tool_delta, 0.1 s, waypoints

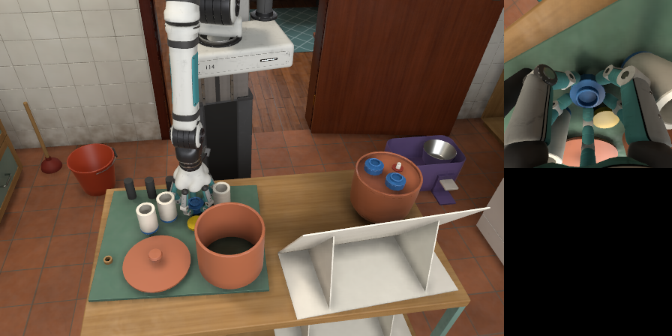R -153 891 826, 0 100 0, 28 0 -96, 47, tips 0 -32 146, 30 -10 146, 18 25 146, -19 26 146, -30 -10 146. Base. Camera 922, 1 67 74, 100 -1 0

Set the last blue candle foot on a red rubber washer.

R500500498501500500485t500510496i485505493m491488494r509487494l515505493 B500499500
